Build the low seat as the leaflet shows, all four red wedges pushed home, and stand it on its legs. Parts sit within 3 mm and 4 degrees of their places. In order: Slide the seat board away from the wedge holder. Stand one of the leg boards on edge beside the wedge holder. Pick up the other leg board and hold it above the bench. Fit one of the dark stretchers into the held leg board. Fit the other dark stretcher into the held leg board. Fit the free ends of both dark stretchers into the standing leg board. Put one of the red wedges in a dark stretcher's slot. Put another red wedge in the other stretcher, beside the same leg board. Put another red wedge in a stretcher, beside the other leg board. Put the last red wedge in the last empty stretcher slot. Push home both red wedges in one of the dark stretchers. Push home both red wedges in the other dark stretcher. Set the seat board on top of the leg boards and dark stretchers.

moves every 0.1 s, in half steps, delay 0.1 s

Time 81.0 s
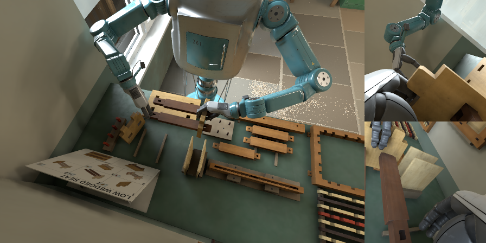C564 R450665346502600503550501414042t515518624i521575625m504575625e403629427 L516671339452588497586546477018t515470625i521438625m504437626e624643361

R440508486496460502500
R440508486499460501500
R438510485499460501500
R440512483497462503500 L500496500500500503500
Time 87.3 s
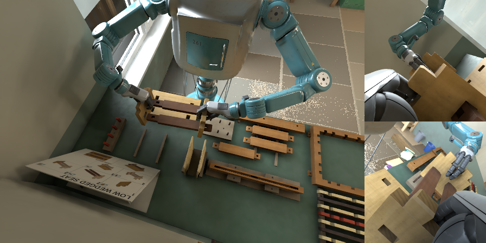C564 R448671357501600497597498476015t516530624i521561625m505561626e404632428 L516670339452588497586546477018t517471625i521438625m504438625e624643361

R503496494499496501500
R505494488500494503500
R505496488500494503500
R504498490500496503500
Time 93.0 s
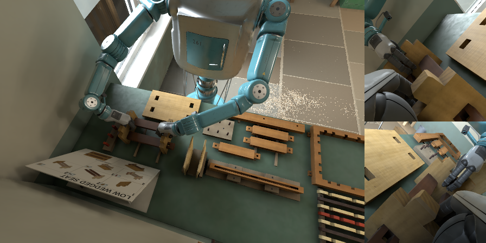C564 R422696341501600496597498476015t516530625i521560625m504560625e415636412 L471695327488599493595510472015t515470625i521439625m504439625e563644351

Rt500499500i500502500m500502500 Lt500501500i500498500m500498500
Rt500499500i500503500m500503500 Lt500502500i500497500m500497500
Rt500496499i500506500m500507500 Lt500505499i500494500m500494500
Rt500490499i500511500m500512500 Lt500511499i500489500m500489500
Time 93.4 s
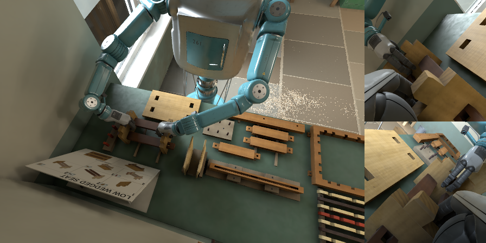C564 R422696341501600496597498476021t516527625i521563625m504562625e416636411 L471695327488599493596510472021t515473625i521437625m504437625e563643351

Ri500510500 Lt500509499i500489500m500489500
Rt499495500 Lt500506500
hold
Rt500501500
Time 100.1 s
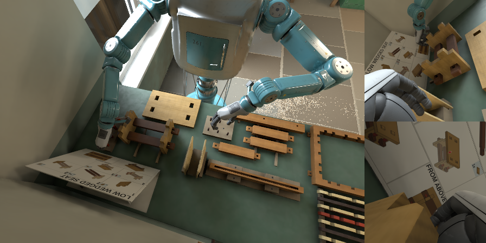C564 R394699319463592510473500404012t515527625i516565625m506544574e418638409 L534666328493599488597510523042t515482624i521425625m504425625e630628358

Ri500496500
Rt500506500i500495500
Ri500495500
Ri500495500
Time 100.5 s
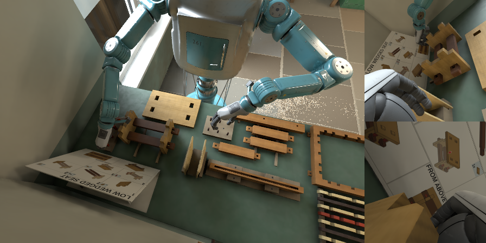C564 R394699319463592510473500404002t515535624i516561626m506544574e418638409 L534666328493599488597510523042t515482624i521425625m504425625e630628358

Rt500505500i501495500
Rt500504499i501497499
Rt500510497i501492497m500500498
Rt501515494i502486494m500500497
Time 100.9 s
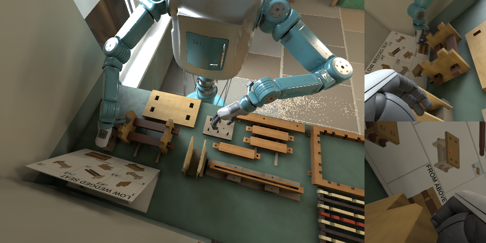C564 R394699319463592510473500404000t515537625i516558626m506544574e418638409 L534666328493599488597510523042t515482624i521425625m504425625e630628358

R500496500t501515494i502485494m500500497
R500474500t502516494i503484494m500500497
R500452500m500500497
R499442501m500500497
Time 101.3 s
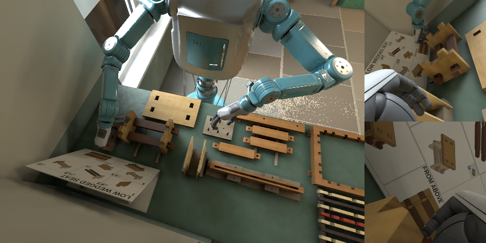C564 R394696319463592510473499404000t515538624i516557625m506544570e418637409 L534666328493599488597510523042t515482624i521425625m504425625e630628358

R500444500m500500497
R500458500
R501472499m500500497
R500486500
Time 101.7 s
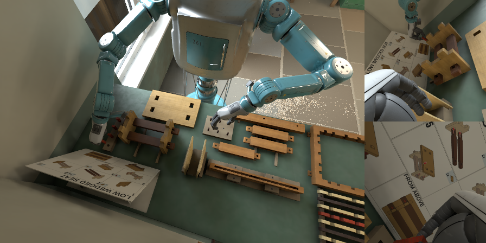C564 R394685320463593510473499404000t515538624i517557625m506544567e415633411 L534666328493599488597510523042t515482624i521425625m504425625e630628358

hold
Rm500500497
hold
R504498498
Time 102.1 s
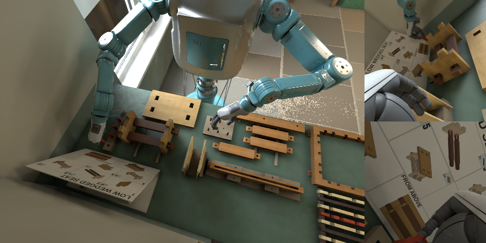C564 R394684320463592510473500404000t515538624i517557625m506544564e414632411 L534666328493599488597510523042t515482624i521425625m504425625e630628358

R524486495t502514495i501486495m500501499
R548472489t502513496i501487496
R570458485t502512496i502488496
R584452484e516480474
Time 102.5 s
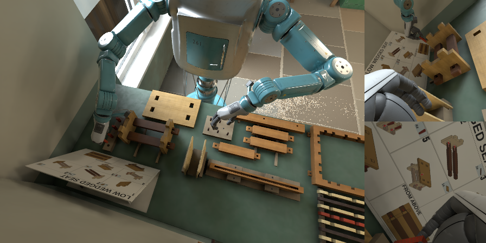C564 R401680318463593510473499404000t515538624i516557626m506545562e415632410 L534666328493599488597510523042t515482624i521425625m504425625e630628358

R593454487501502501500
R597458488t502511496i502489496
R600468491500502503500
R602474495
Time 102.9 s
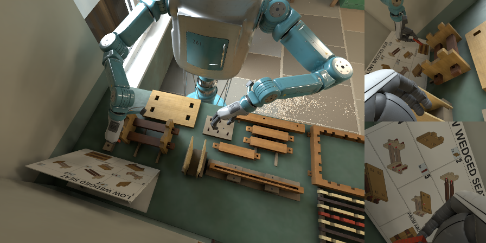C564 R421670315463592510472499404000t516537624i516557626m506545562e420628403 L534666328493599488597510523042t515482624i521425625m504425625e630628359

R603482499499502504500
R603484499499502504500e545496465
R605488500499502504500e551494462
R606488499499502504500e558496463
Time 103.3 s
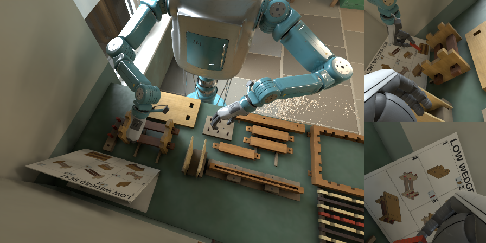C564 R443666315460591510471497404000t516537624i517557626m506545562e428628396 L534666328493599488597510523042t515482624i521425625m504425625e630628358

R605490500499502504500e565498464
R605490500499504504500e571496467
R605492500499504504500e576496469
R596500501499502504500e574500475
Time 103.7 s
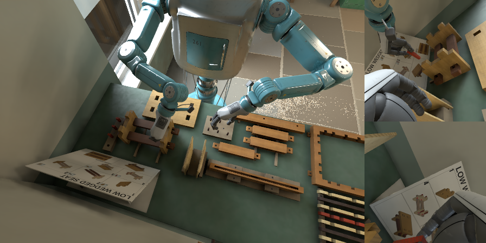C564 R466664315457590510469495405000t516537624i517557626m506545562e442627388 L534666328493599488597510523042t515482624i521425625m504425625e630628358

R562530503497500503500e550514489
R526564502499500501500e523530502
R500576503e506536508
R492572503
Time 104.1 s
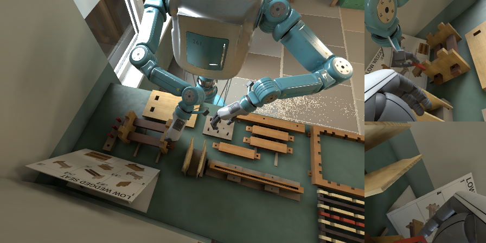C564 R477673316455589509468494405000t516537624i517557626m506545562e453630385 L534666328493599488597510523042t515482624i521425625m504425625e630628358

R490554502
R493538502
R496520502
hold
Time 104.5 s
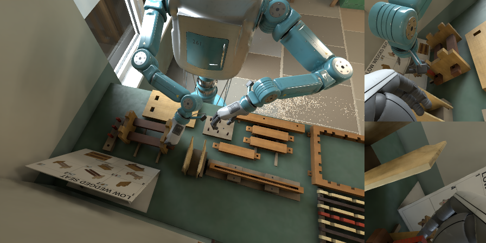C564 R475683316455589509468494405000t516537624i517557626m506545562e453636387 L534666328493599488597510523042t515482624i521425625m504425625e630628358

R500500500
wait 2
R496504502499496501500
R494508503497490503500
R497510503
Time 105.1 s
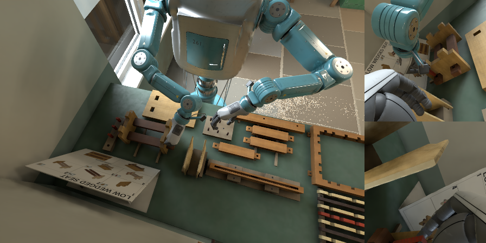C564 R475684316455589508470493405000t516537624i517557626m506545562e453637388 L534666328493599488597510523042t515482624i521425625m504425625e630628358

R499510501
R500512500t503511497
R500514500
hold
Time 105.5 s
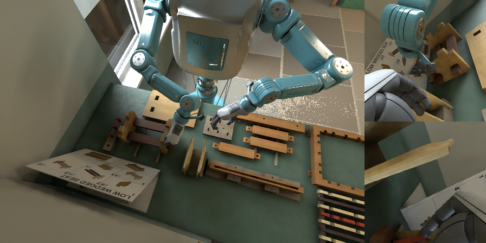C564 R474686316454589506473492404000t516537624i517557626m506545562e451638389 L534666328493599488597510523042t515482624i521425625m504425625e630628358

hold
hold
R500512500500498500500t502514495i502487495m500500501
R500522500499498501500t503523490i504478490m500500502
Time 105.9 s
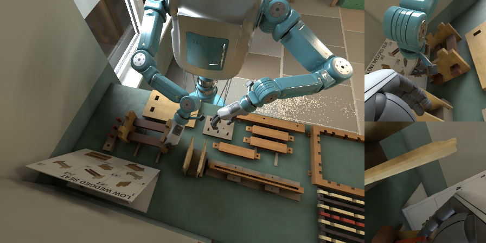C564 R474687316454589506473492404000t517537625i517557626m506545562e451638389 L534666328493599488597510523042t515482624i521425625m504425625e630628358

R500526500499498504500t503530485i505471485m500500501
R501524501499498504500
R499524501m500500499
R499520501500498503500
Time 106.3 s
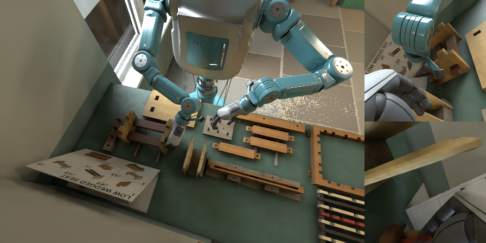C564 R475691316452588504475490404000t517539624i516557625m506545564e453640389 L534666328493599488597510523042t515482624i521425625m504425625e630628358

R499516501t504529487
R499512501500500500500
hold
hold
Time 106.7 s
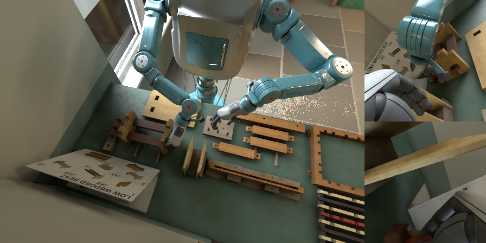C564 R475693316451587503475490404000t516538624i516557625m506545563e453641390 L534666328493599488597510523042t515482624i521425625m504425625e630628358

R500502500t504527487i505473486
R500500500t503519492i504480491
Rt501507498i501493498
Rt500499500i500501500
Rt500499500i500501500
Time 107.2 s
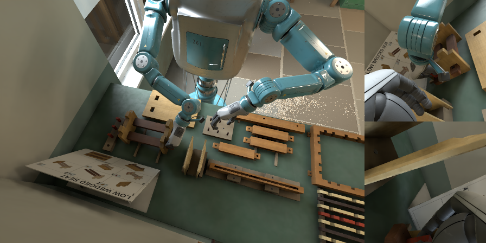C564 R475693316451587504475490404000t516538624i516557625m506545563e453641390 L534666328493599488597510523042t515482624i521425625m504425625e630628358

Rt500498500i500501500
Rt500498500i500501500
Rt500494500i500505500m500500502
Rt499493500i499507499m500501504
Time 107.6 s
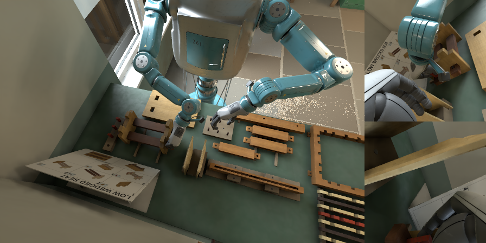C564 R475693316451587504475490404002t516535624i516560626m506545563e453641390 L534666328493599488597510523042t515482624i521425625m504425625e630628358

Ri499505500m500499506
Rm500497506
Rm500499506
Ri500499500m500500505
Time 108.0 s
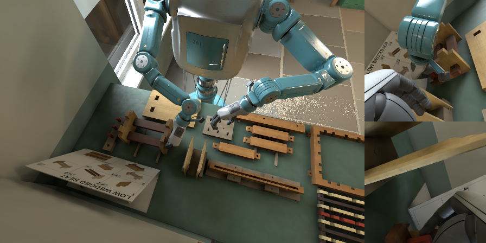C564 R475693316451587504475490404011t515529624i515566626m507543570e453641390 L534666328493599488597510523042t515482624i521425625m504425625e630628358

hold
hold
R511474497m500500501
R521446495t500499500i500501500e509470484
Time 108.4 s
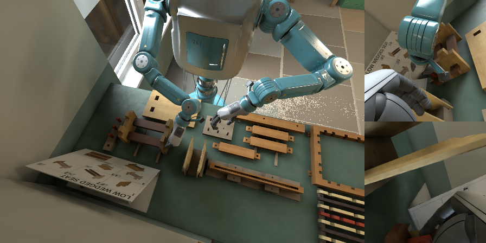C564 R475693316451587504475490404011t515529624i515565626m507544573e453641390 L534666328493599488597510523042t515482624i521425625m504425625e630628358

R522424493
R508416497
R468434506501500499500
R426462514503502497500
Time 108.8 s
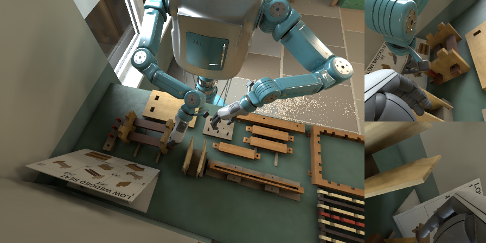C564 R478676316451587503475490404012t515528624i515566626m507544574e453634387 L534666328493599488597510523042t515482624i521425625m504425625e630628359

R400486518503502494500
R396496519503500494500e413494537
R399500519504500496500e419494542
R403500518503500497500e429492543
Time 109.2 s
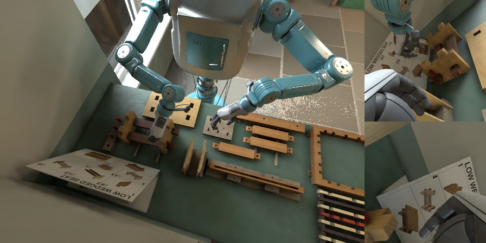C564 R457673319454589505475492404012t515528624i515566626m507544574e437633393 L534666328493599488597510523042t515482624i521425625m504425625e630628359

R417502517501502496500
R430500515501502496500
R434500513503500497500
R430500512503500497500
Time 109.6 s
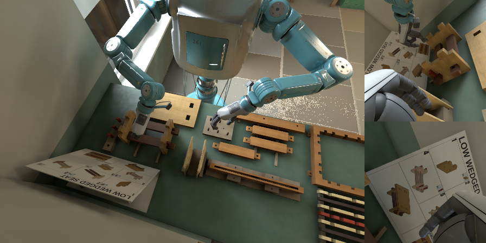C564 R440673323457590507474495404012t515528624i515566626m507544574e424632401 L534666328493599488597510523042t515482624i521425625m504425625e630628359

R416504516501500496500
R405506519501500496500
R398510521501502496500e456488549
R399516519503502494500
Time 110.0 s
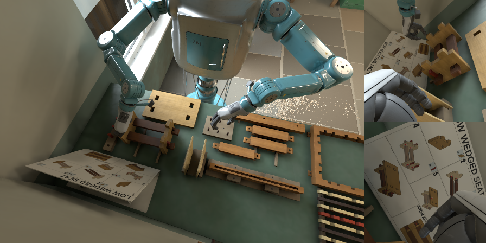C564 R421674326460591508474497404012t515528624i515566626m507544574e414631410 L534666328493599488597510523042t515482624i521425625m504425625e630628359

R402526519
R409538517503500497500
R431550513
R458556508500500497500
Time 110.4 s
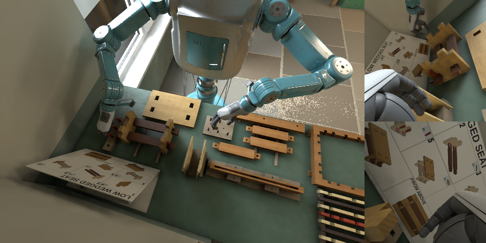C564 R401681330462592510473499404012t515528624i515566626m507544574e408630419 L534666328493599488597510523042t515482624i521425625m504425625e630628359

R483550504
R496536502
R500518500
hold
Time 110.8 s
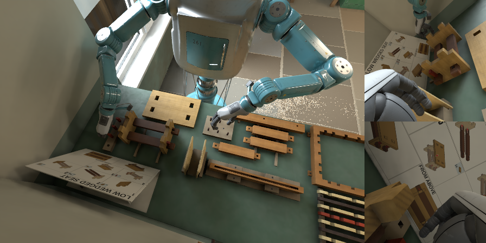C564 R397690331464593510473500404012t515528624i515566626m507544574e408634421 L534666328493599488597510523042t515482624i521425625m504425625e630628359

hold
R500522500
R500542500501500501500
R500544500
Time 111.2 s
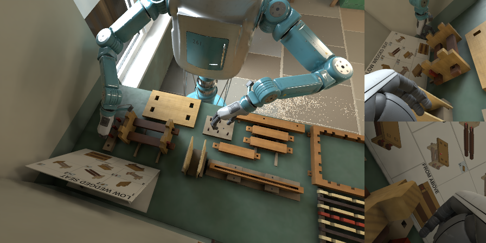C564 R397694331463593510473500404012t515528624i515566626m507544574e409635421 L534666328493599488597510523042t515482624i521425625m504425625e630628359

R501532499e505508494
R500518500
hold
R500500500
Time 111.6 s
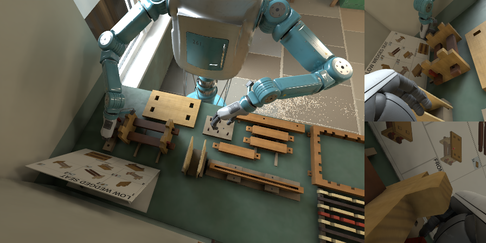C564 R398699331463592510473500404012t515528624i515566626m507544574e410637420 L534666328493599488597510523042t515482624i521425625m504425625e630629358

Rt500503500i500496500
Rt500505500i500494500
Rt500505500i501493500
Rt500505500i501493500
Rt500504500i501493500
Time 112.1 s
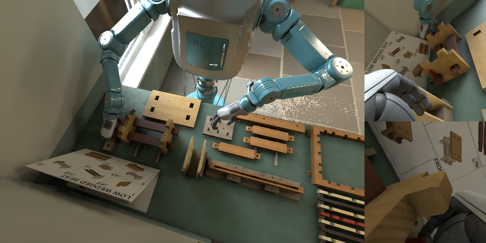C564 R397699331463592510473500404006t515532624i515561626m507544574e410637420 L534666328493599488597510523042t515482624i521425625m504425625e630628358

Rt500504500i501493500
hold
Rt500506498i501493497
Rt501512496i502487495m500500497
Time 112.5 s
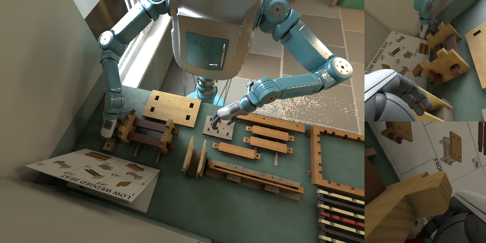C564 R398699331463592510473500404001t515534625i516556627m507544574e410637420 L534666328493599488597510523042t515482624i521425625m504425625e630628358

Rt502517494i503484493
R500496500t502516494m500500497
R500474500t502517494i503483493m500500497
R500450500m500500497
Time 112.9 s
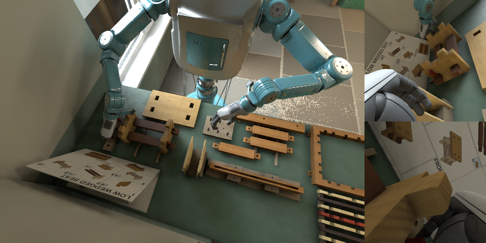C564 R398699331463592510473500404000t515536624i518555626m507544571e410637420 L534666328493599488597510523042t515482624i521425625m504425625e630629358

R501442501m500500497
R499444501
R500458500t504515495i499482492m500500497
R500472500
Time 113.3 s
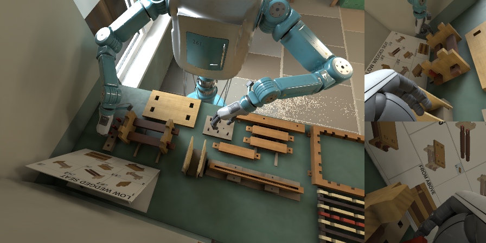C564 R397688331463592510473500404000t514537624i521555626m507544568e408633421 L534666328493599488597510523042t515482624i521425625m504425625e630628358

R500488500
Rt506515495i495483492m500500497
hold
R500500500t509515495i495483492m500501498
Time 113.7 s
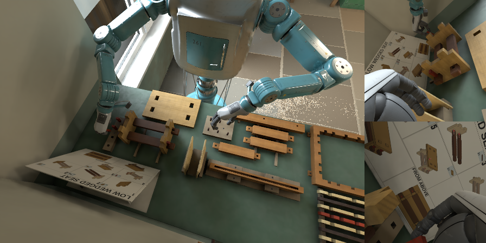C564 R397684331463592510473500404000t513538624i525553626m507544565e407632421 L534666328493599488597510523042t515482624i521425625m504425625e630628358

Rt509513496i494484493
Rt509511497i496486495
Rt506511497i502490497
Rt500510497i501491497
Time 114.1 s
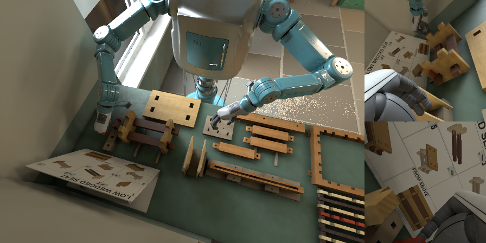C564 R398684331463592510473500404000t519535625i516554626m507545563e407632421 L534666328493599488597510523042t515482624i521425625m504425625e630628358

Rt498509497i501492497
Ri501492497
Rt499508497
hold
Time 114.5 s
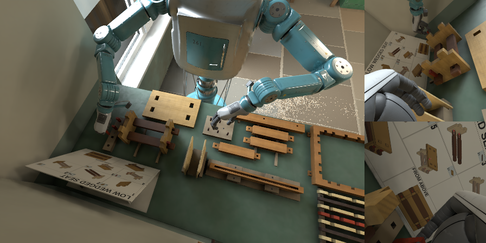C564 R397684331463592510473500404000t518535625i516555626m507545563e407632421 L534666328493599488597510523042t515482624i521425625m504425625e630628358

Rt500507498i501492497m500500501
R501496501
R512476508t499509498i501491497
R521450516m500500499
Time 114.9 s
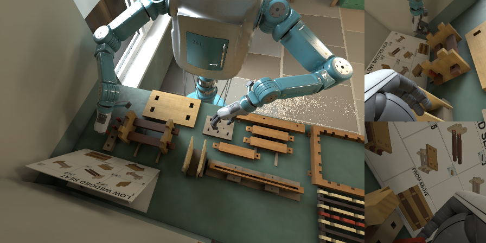C564 R398684331463592510473500404000t518534624i516555626m507545564e407632421 L534666328493599488597510523042t515482624i521425625m504425625e630628358

R534430522e484468515
R547420526
R566430522501498501500
R581448514501496501500
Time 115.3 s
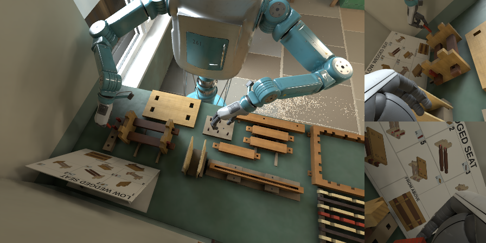C564 R403673335463592510473499404000t516535625i516555626m507545563e404626423 L534666328493599488597510523042t515482624i521425625m504425625e630628358

R595470505503494503500
R602484498503492503500
R605496495503492503500
R606500493503492503500e540502444
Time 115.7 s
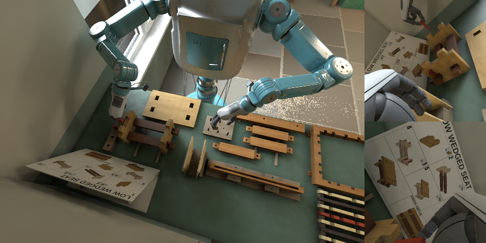C564 R421663337461592509477500403000t516535625i516555626m507545563e407625417 L534666328493599488597510523042t515482624i521425625m504425625e630628358

R606500493503492503500e545500441
R606498493503492503500e552504442
R605500495503492503500e557504443
R605502495503492503500e561502445
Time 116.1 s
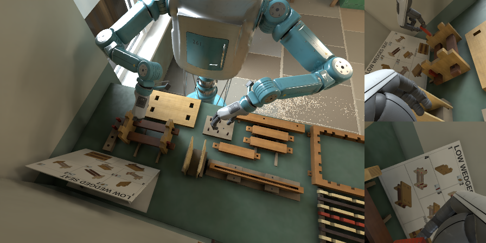C564 R447662336458590508483501401000t516535625i516555626m507545563e417626405 L534666328493599488597510523042t515482624i521425625m504425625e630628358

R603500493503492503500e568502446
R603500493503492503500e573500450
R603502493503492503500e573488452
R595512494501494501500e569484460
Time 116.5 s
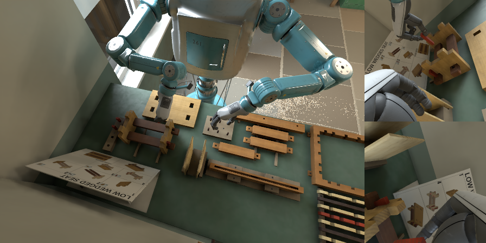C564 R469663335455589508489503401000t516535625i516555626m507545563e431626394 L534666327493599488597510523042t515482624i521425625m504425625e630628358

R559540497501496501500e543504479
R523566502e517528499
R499576504500498500500e499538510
R492570503e494534513
